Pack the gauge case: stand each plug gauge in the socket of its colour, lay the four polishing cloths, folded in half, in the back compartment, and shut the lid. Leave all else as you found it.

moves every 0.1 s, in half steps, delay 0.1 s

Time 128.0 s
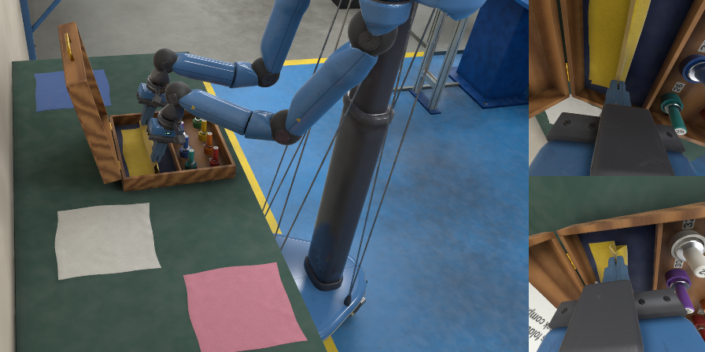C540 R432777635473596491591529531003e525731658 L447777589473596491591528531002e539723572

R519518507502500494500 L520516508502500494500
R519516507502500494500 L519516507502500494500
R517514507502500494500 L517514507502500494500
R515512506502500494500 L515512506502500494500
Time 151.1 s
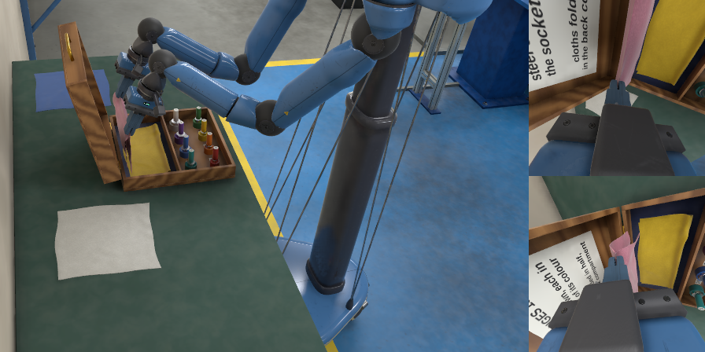C540 R414747626460591486586542529002e509726650 L429747581460591486586542529002e527715569

R498500506 L498500506
L500498500
hold
hold
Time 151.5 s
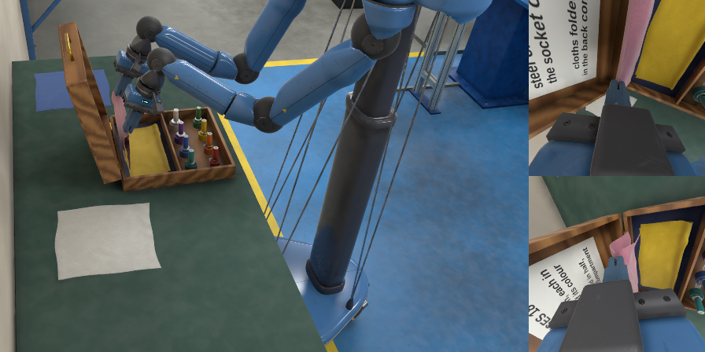C540 R412747628460591486586543529002e508726650 L428747583460591486586542529002e526714571

hold
hold
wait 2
R502508501 L501508498
R502516501 L501516498
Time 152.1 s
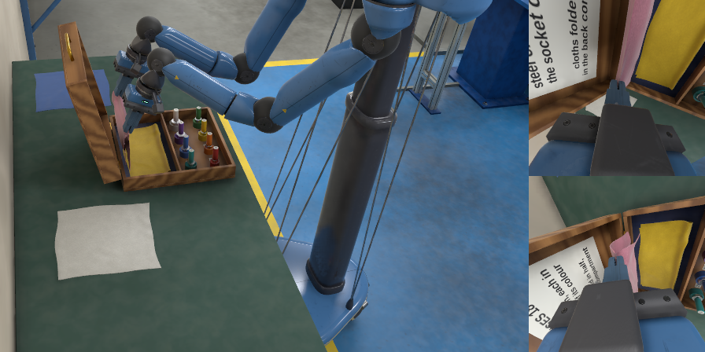C540 R413747628460591486586542529002e508726650 L428747583460591486586542529002e526714570

R500522500 L502522501
R500522500 L502524501
R502524501 L502524501
R502524501 L503524499
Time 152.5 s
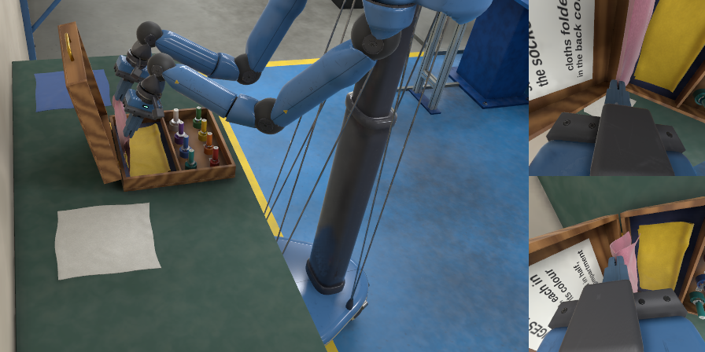C540 R413752628460591486586542529002e510726651 L428752583460591486586542529002e527714570

R506524502 L508526501
R511526504 L511526504
R519526507501500498500 L517524507501500498500
R522524509501500496500 L522524509501500496500
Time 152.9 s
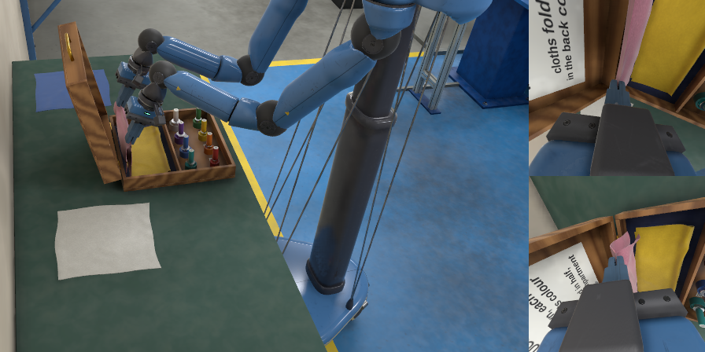C540 R414758628460591486586542530002e513728651 L429757583460591486586542529002e529716570

R524524509501502496500 L526526510501500496500
R523524511502502494500 L525524508501500496500
R524524509502500494500 L523524507502500494500
R524524509502500494500 L524526509501500492500
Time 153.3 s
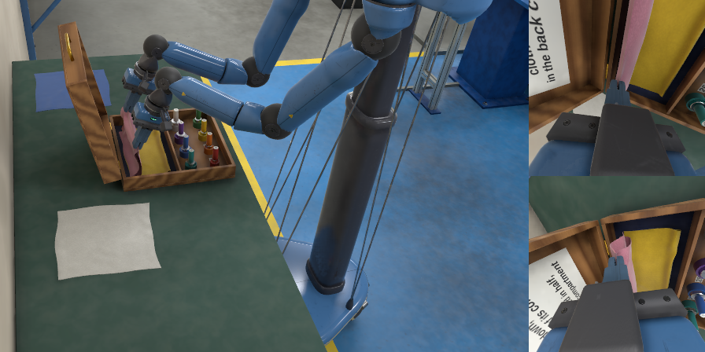C540 R419763630463592488587539529002e517729652 L435763585463592488587539529002e532718570

R523524511502500494500 L524524509500500494500
R523526511502500494500 L524524509502500494500
R524526509502500494500 L524524509502500494500
R524522509502500494500 L525524508502500494500
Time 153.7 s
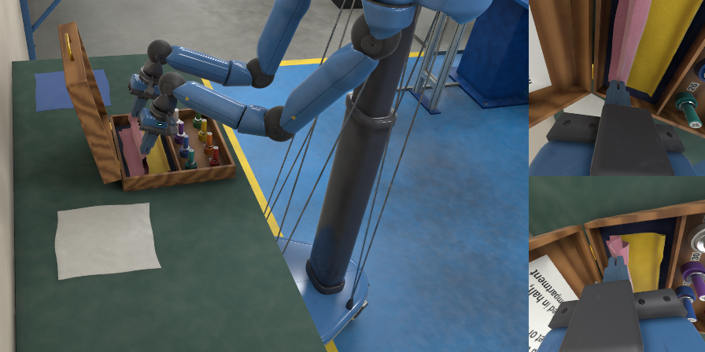C540 R424769632467594489589535530002e521730653 L440769587468594489589534530002e535720570

R524522509502500494500 L525522508502500494500
R522522509502500494500 L522522509502500494500
R522522509503500493500 L522522509502498494500
R522520509503500493500 L522520509503500493500
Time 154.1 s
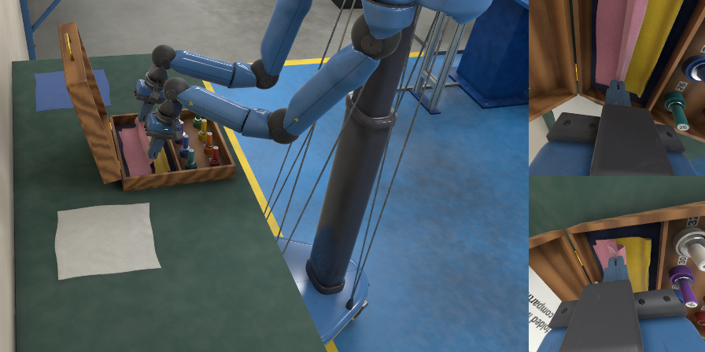C540 R430774634471595490590530531002e524731654 L445774589472595490590530530002e538721570

R520518508502500494500 L520518508503500493500
R519516507502500494500 L519516505502500494500
R519514507502500494500 L519516505500500494500
R517514507502500494500 L517514507500500494500
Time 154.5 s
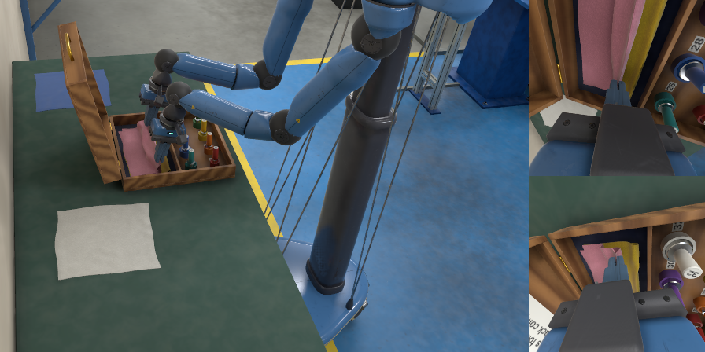C540 R434778636476597491592525531002e526731654 L450778591476597492592525531002e539722570

R515512506502500494500 L515512506502500494500
R513510505 L513510505
R507506503501500498500 L508506501501500498500
hold
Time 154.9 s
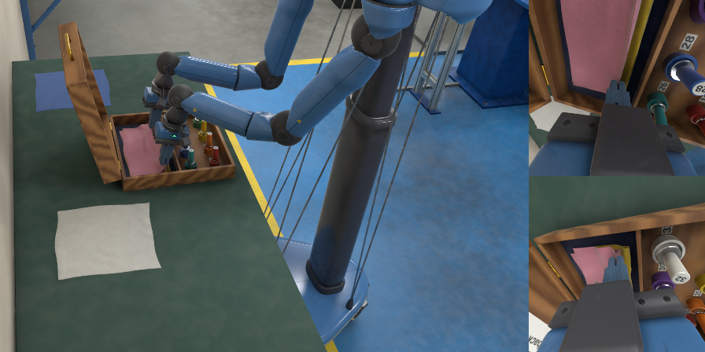C540 R438781637480598493592522531002e528731655 L453781592480598493593521531002e540722570

hold
hold
R499500502500500500520 L500498500500500500520
hold
R500498500 L500500500
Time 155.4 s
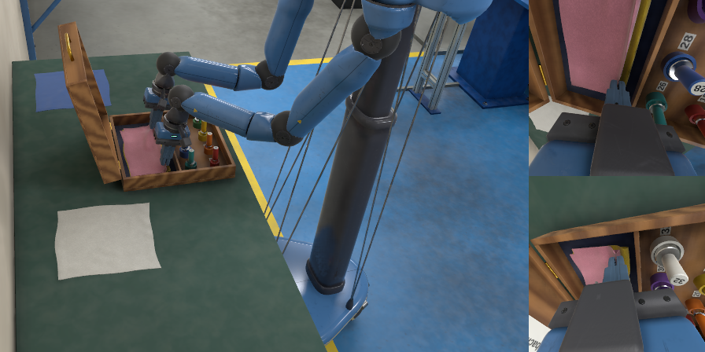C540 R438782637480598492593521531002e528731655 L453781592480598493593521531002e540723570

hold
hold
hold
hold
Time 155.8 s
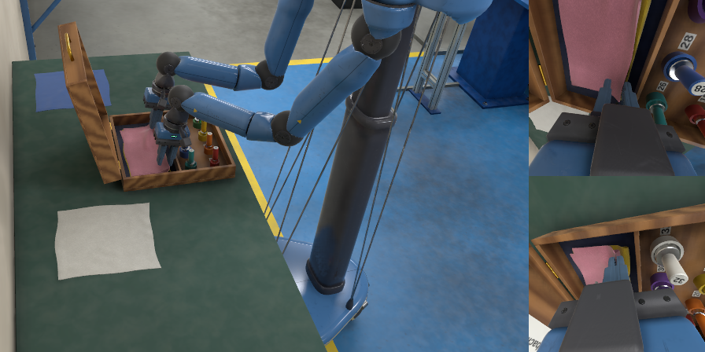C540 R438781637480598493593521531008e528731655 L453781592480598493593521531022e540722570

hold
hold
hold
R502490501 L502490501
R504480501 L504478501
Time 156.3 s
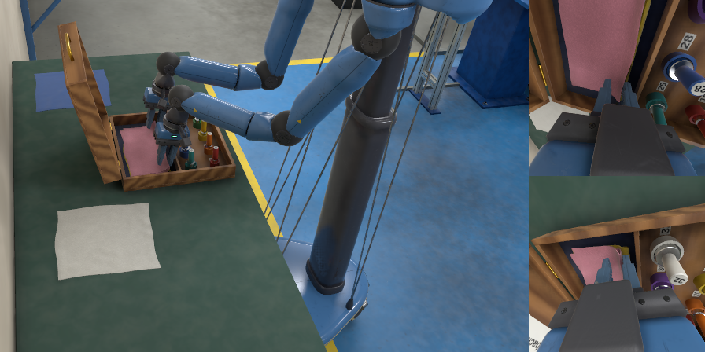C540 R438781637480598493593521531022e528731655 L453781592480598493593521531022e540722570

R506472502 L506470502
R507468503 L507468503
R509464504 L509464504
R509462504500500500508 L510462502500500500508
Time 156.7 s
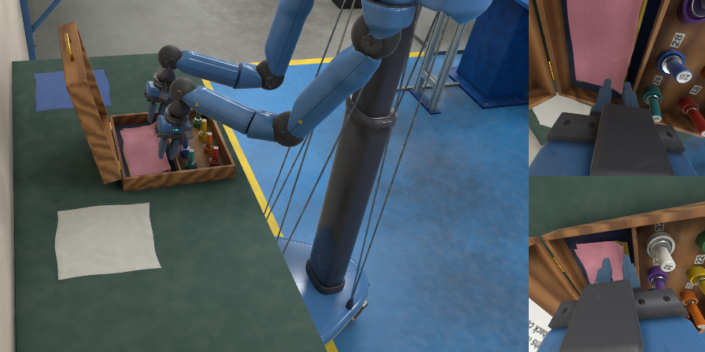C540 R439775638480598493593521531022e528731655 L454775592480598493593521531022e541723570

R509460504 L510462502
R509460504501500498518 L509462504500500500518
R509464504 L509464504
R507466503500500500520 L509466504499500497514
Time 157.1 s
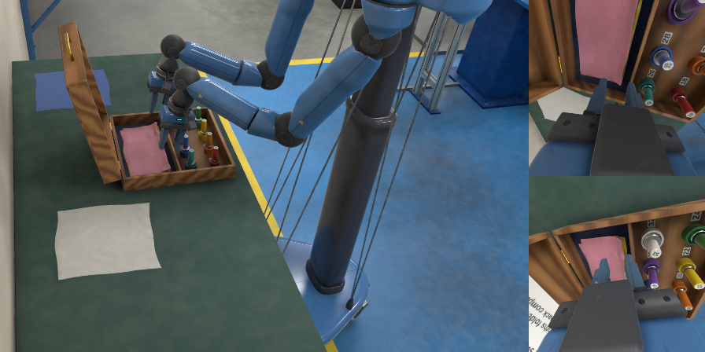C540 R441766639480598493593521531038e528731655 L457766593480598493593521531040e542723570

R506470502 L507472503
R506476502 L504476501500500500500
R504488501 L502486501
hold
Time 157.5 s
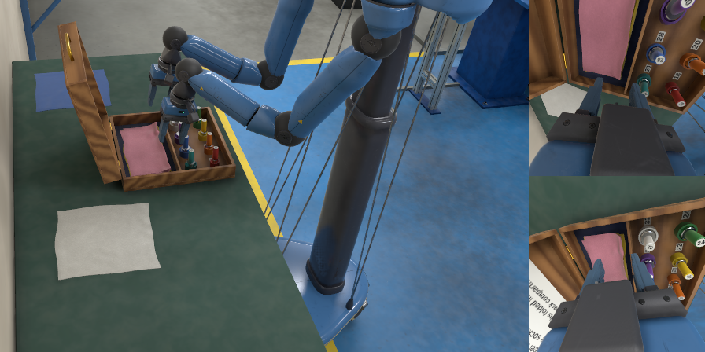C540 R442760639480598493593521531050e528731655 L458760593481598493593521531050e542723570

hold
hold
B501503500
B505512500
B510524500
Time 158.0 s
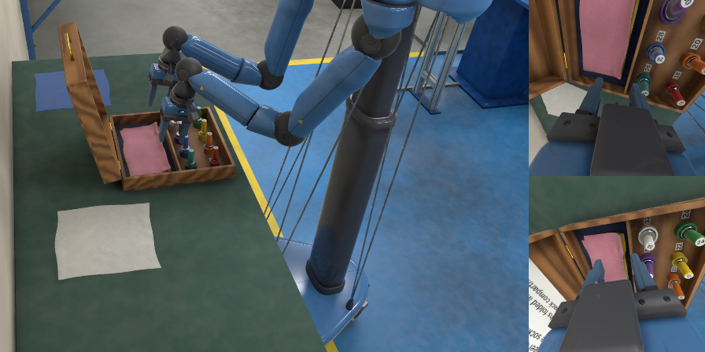C540 R442760639480598492593521531050e528731654 L458760593481598493593521531050e542723570

B514536500
B518546500
B521553500
B522556500
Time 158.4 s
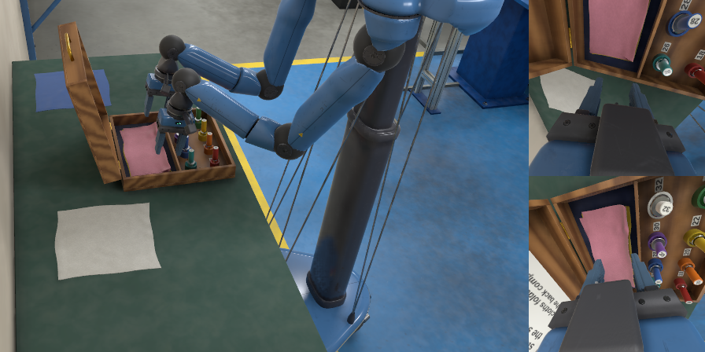C540 R442760620480598492593521531050e528731639 L457760575481598493593521531050e541723554

B522556500
B522554499
B520548499
B516541500
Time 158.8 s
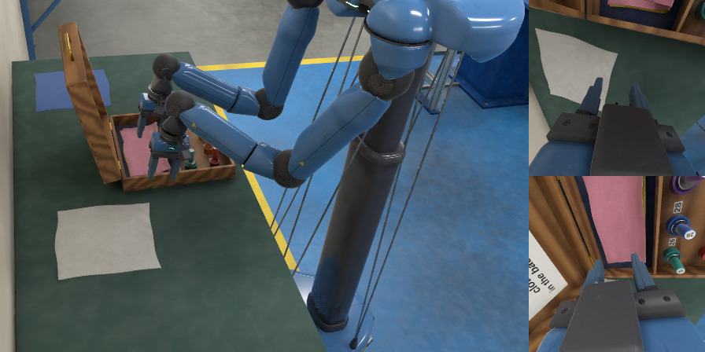C540 R441760593480598493593521531050e527731612 L457760547481598493593521531050e541723527

B512531500
B508520500
hold
hold
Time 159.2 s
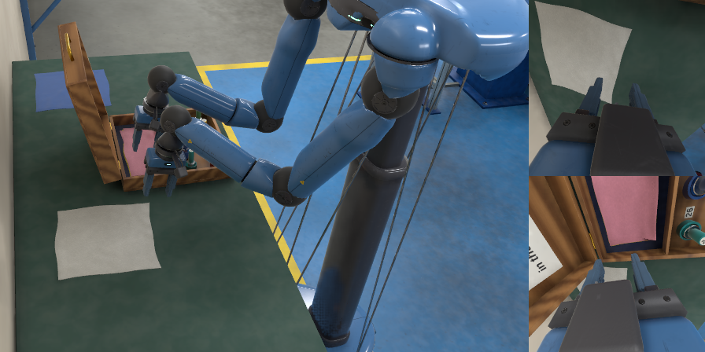C540 R441760579480598493593521531050e527731596 L457760533481598494593520531050e540723512

hold
hold
hold
hold
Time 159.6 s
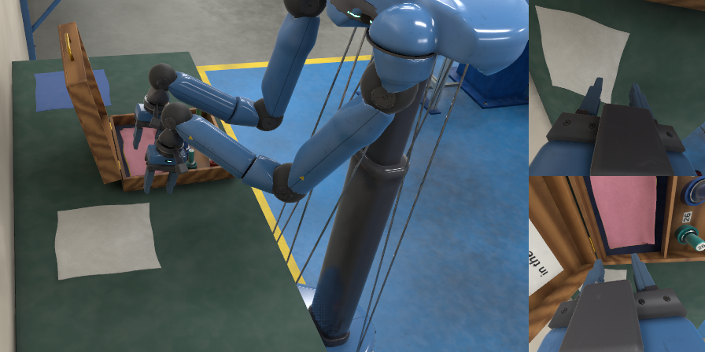C540 R441760582480598492593521531050e527731597 L456760537481598493593521531050e540723512

B500500500
R500510500e500510500 L500510500e500510500
R500528504e500528500 L500526504e500528500
R500540504e500540500 L500538504e500540500
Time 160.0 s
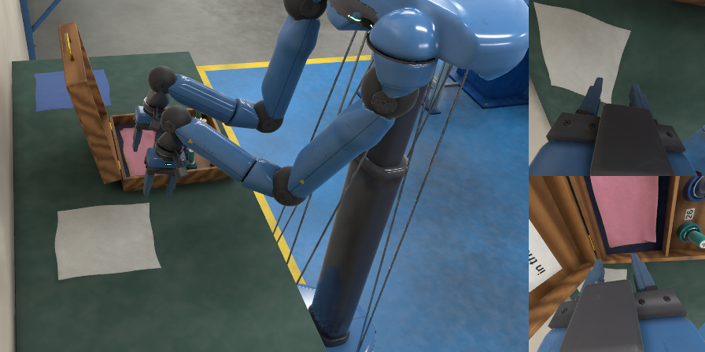C540 R441762581480598493593521531050e527732597 L457762535481598493593521531050e540724512

R500540500e500542500 L499540502e500542500
R499530497e498536499 L499532497e500536500
R501516498e498520499 L501518496e500520500
hold
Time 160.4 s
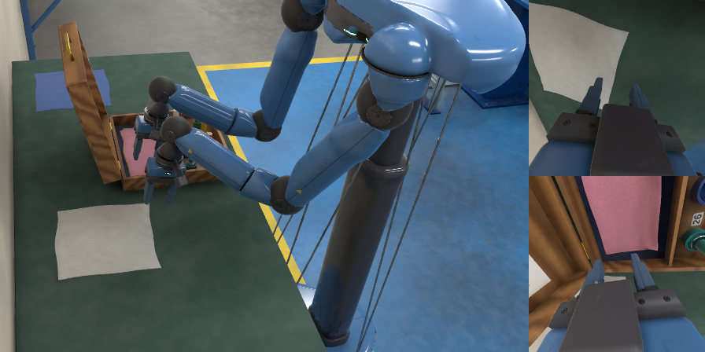C540 R441770581480598493593521531050e527741597 L456770536481598493593521531050e540732512

hold
L501500503
hold
hold
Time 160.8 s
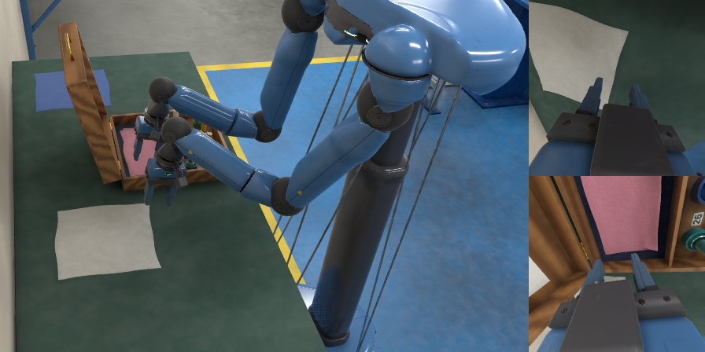C540 R441770581480598493593521531050e527741597 L457770536481598493593521531050e540733512

R503500486 L502500488
R511500472503502499500 L508500473
R515498461 L513500460501500498500
R516498455501500498500 L514500454501502498500
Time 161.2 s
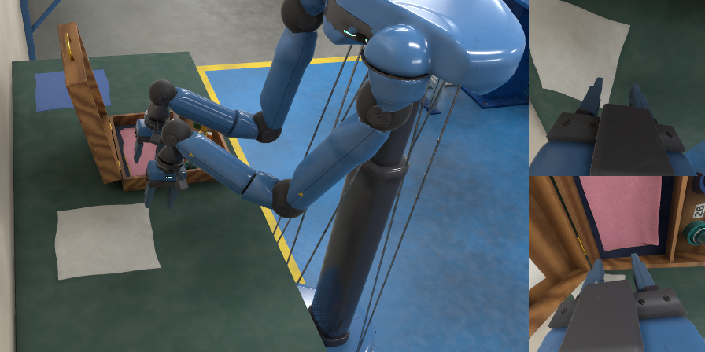C540 R443770577481598494593520531050e527741596 L458770532481598493593520531050e541734511

R515500450501502496500 L512500453501502498500
R513500449 L511500451501502496500
R510500448500502496500 L507500449501502496500
R507500449 L505500448501502496500
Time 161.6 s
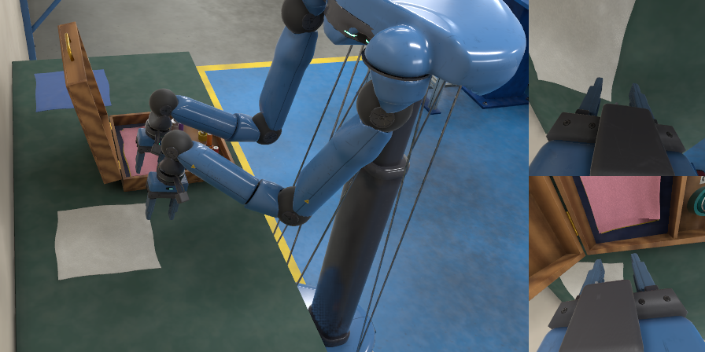C540 R446770566483598495594518530050e526741594 L460770521483598495594518530050e544735507

R502500451501500496500 L500502451501502496500
R497504452502502494500 L494504450502500494500
R485508449500502494500 L482508448500500494500
R472514446500502494500 L469514447500502494500
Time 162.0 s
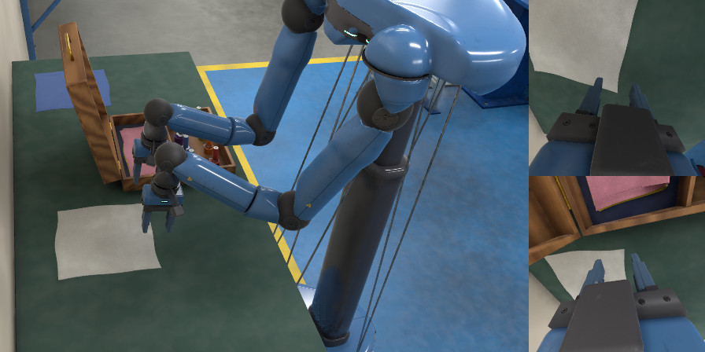C540 R445771555486599496595514528050e522740590 L459771510486599496595514529050e544736503

R459518450500502494500 L457518451502502494500
R454520458502502494500 L450520457503502493500
R451518470502500494500 L448520467501502492500
R450516479500500494500 L447516477500502494500
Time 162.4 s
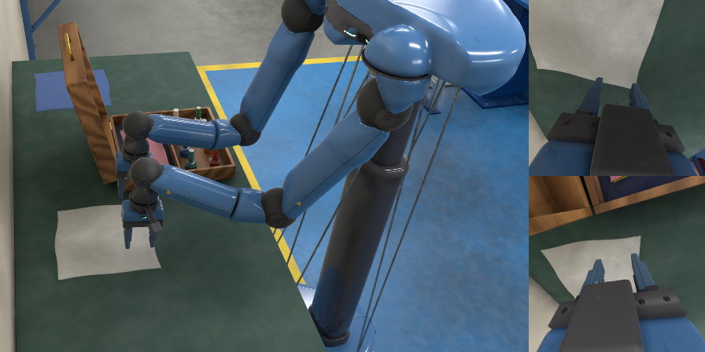C540 R436775545491600498596509527050e511736583 L449775500492600498596508528050e534731499

R450516485500502494500 L448514484501502496500
R451516487502502494500 L451514487501500496500
R458516488502500494500 L458516486502500494500
R466516489501500496500 L464518488502500494500
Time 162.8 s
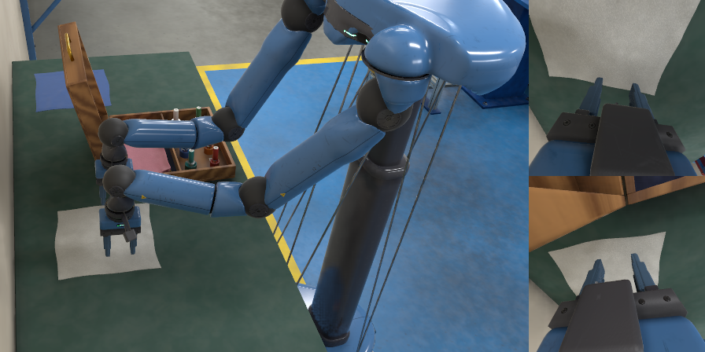C540 R425779542497600499596503527050e499730578 L438779496497600499596504527050e521723498

R473520492501500496500 L473522492501500496500
R481524493 L481522493501500498500
R491518496499500497500 L491516496
L498506499500500500500
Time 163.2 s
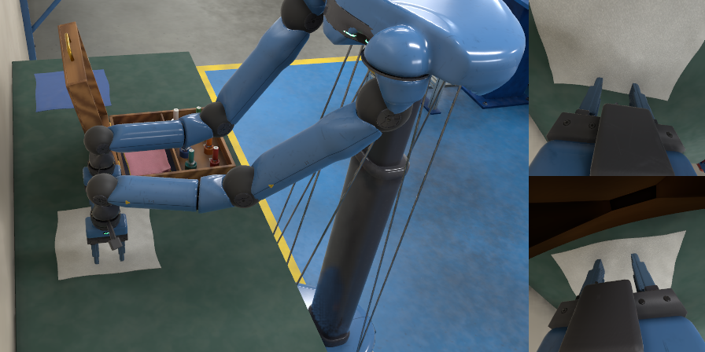C540 R420784540500600500596500527050e492725575 L432784494500600500596500527050e512714496

hold
hold
R498508499 L500508500
R496518500 L497518501
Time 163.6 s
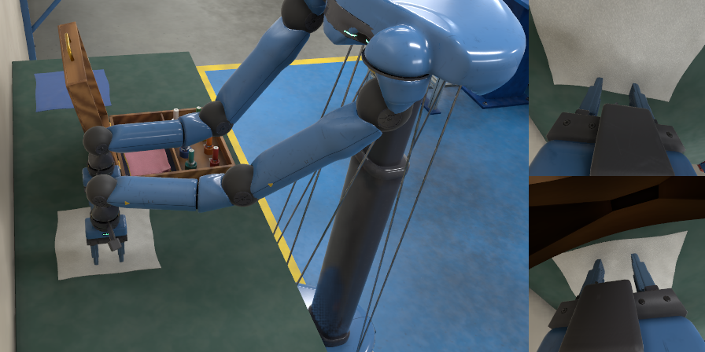C540 R419785540500600500596500527050e491724575 L432784494500600500596500527050e511713496

R497520501 L497520501
R500518500 L499518502
R500512500 L500512500
R500508500 L500508500
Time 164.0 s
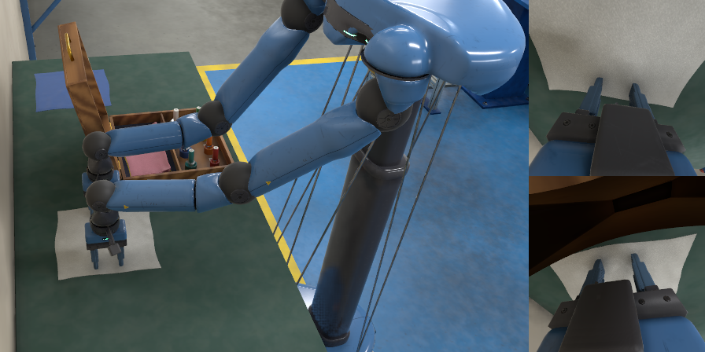C540 R419789540500600500596500527050e491724575 L432789494500600500596500527050e510712496

R500504500 L500504500
hold
R500504500 L500504500
R500504500500500500491 L500504500500500500492
hold
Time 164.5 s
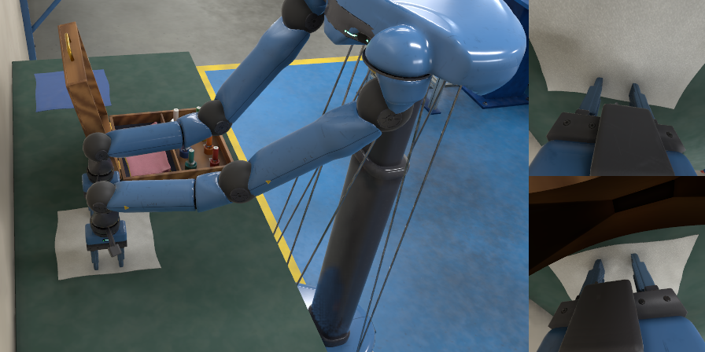C540 R419789540500600500596500527050e490723575 L432789494500600500596500527050e509711496

hold
hold
hold
hold
R500504500500500500493 L500504500500500500493
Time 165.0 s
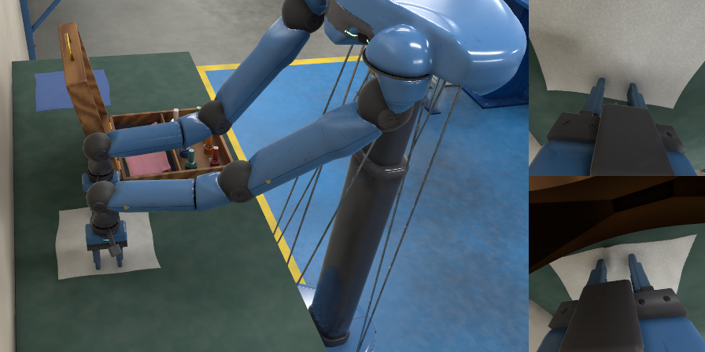C540 R419789540500600500596500527042e490723575 L432789494500600500596500527042e509711496

hold
R500504500500500500493 L498502499500500500492
hold
L500504500
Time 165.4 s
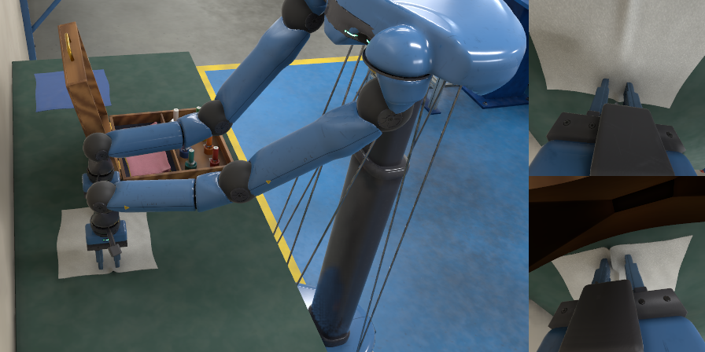C540 R419789540500600500596500527029e490723575 L432789494500600500596500527028e509711496

hold
hold
R500504500500500500492 L500504500500500500493
hold
hold
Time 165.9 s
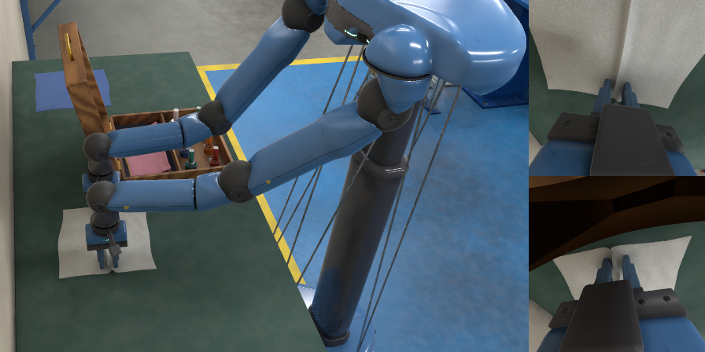C540 R419789540500600500596500527021e490723575 L432789494500600500596500527022e509711496

hold
R500504500500500500492 L498502499500500500491
hold
hold
hold
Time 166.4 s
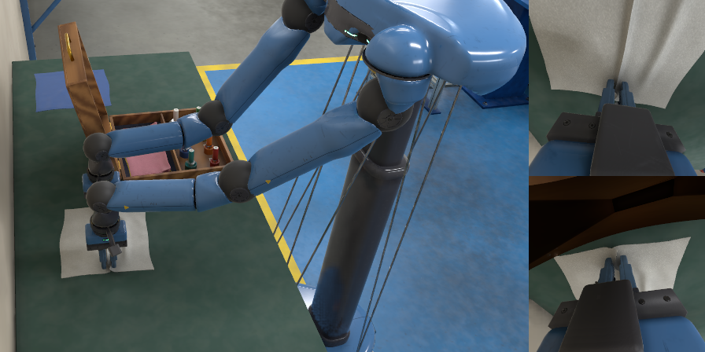C540 R419789540500600500596500527014e490723575 L432789494500600500596500527013e509711496

R500504500500500500493 L500504500500500500494
R500504500500500500493 L500504500500500500494
R502504501501500498495
hold
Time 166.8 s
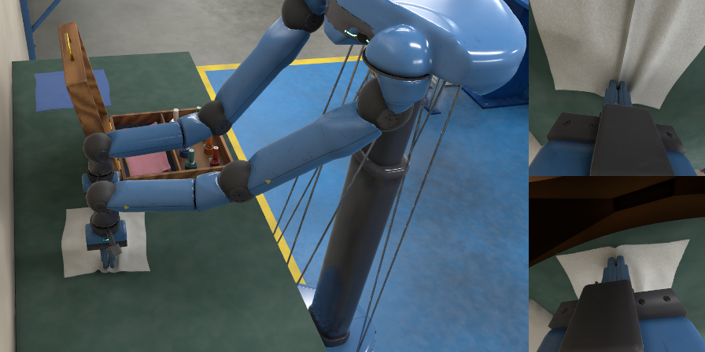C540 R419789540499600500596501527002e490723575 L432789494500600500596500527005e509711496

hold
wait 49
R502492501500500500500 L501492498
R502480501 L501480498
R500470500499500502500 L501470498499500502495
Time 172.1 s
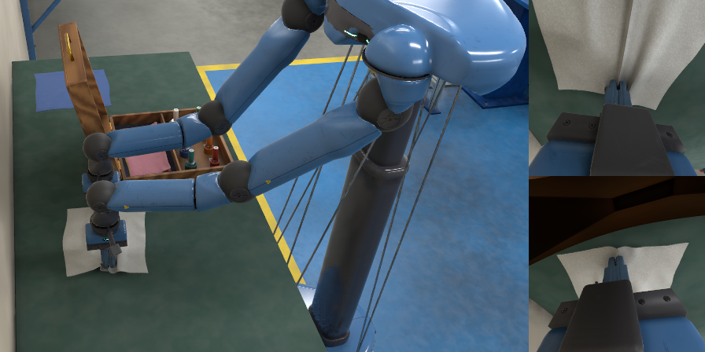C540 R419789540500600500596500527002e491724575 L432789494500600500596500527004e510711496

R502466501 L501464498
R504464500499500504500 L503462499499500504500
R503462499499500504500 L503460499499500504500
R503460499499500504500 L504460501498500506500
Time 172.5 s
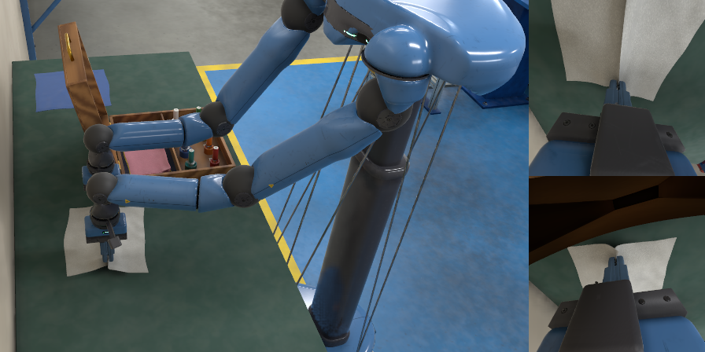C540 R419782540498600499596502527002e492725575 L432782494498600499596502527004e513715496

R503458499500500506500 L503460499498500506500
R504458500499500508500 L504458500499500508500
R504456500496500509500 L507456498498500510500
R510456502495500513500 L509456499496500511500
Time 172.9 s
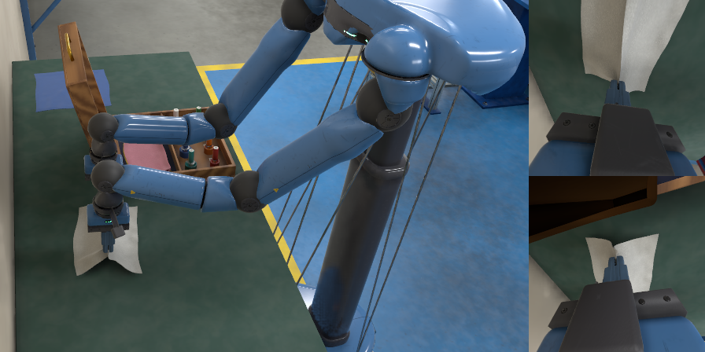C540 R420773539493600498596507527002e494726576 L432772494493600498596507527002e517719497

R514456501496500516500 L513456501494500515500
R518458503495500517500 L518458503495500517500
R520458504495500517500 L521458502495500517500
R521460506495500517500 L522460504493500517500
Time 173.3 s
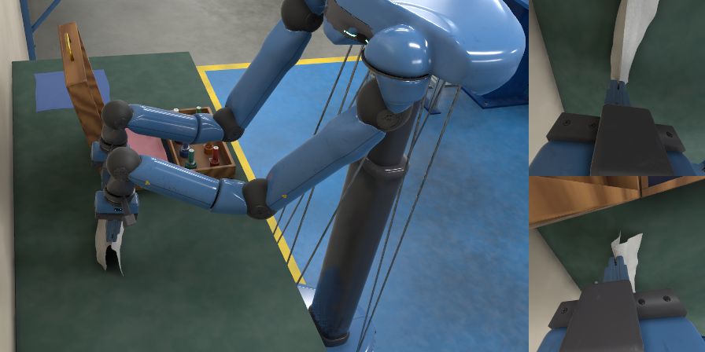C540 R422763540482598495595519527002e500730578 L435763494482598495594519527002e524724497

R522462509496500516500 L525462508494500515500
R528464511497500514500 L529464509497498514500
R532466512497498514500 L534466513497498514500
R535468514496498511500 L539470515496498511500
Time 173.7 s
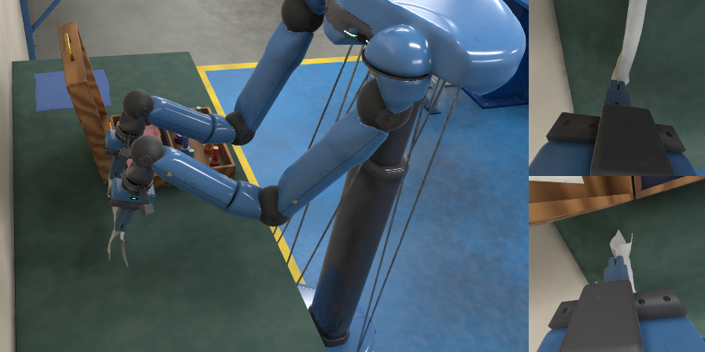C540 R428754541470595492591531526002e508734581 L441754495470595492591531526002e532730499

R537470515496498509500 L542472514496498509500
R537476515499498508500 L541476516496498509500
R537482516499498508500 L539480515497498507500
R535486516498498506500 L539484515498498506500
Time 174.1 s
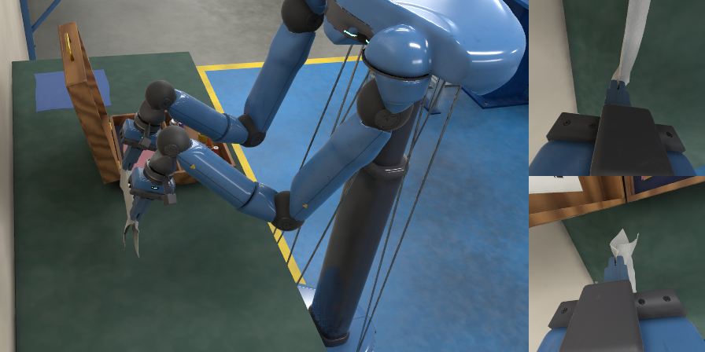C540 R436748544462592489588539527002e516738584 L450748499462592489588540527002e541734500

R535488514498498506500 L539488515499498504500
R535490514499498504500 L537490515499498504500
R533490515499498504500 L537492516499498504500
R531492514 L535494516499498504500
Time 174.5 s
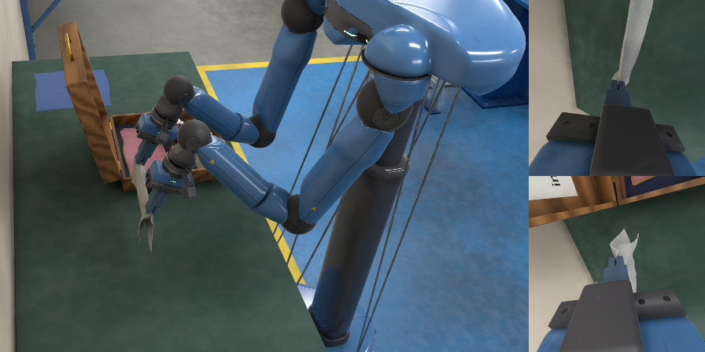C540 R444745547459590487586543527002e523740588 L458745502459590487586543527002e548737501

R529496513499498502500 L531494514499498502500
R527498513 L527496513499498502500
R522498511 L525500512
R512498507 L515500506
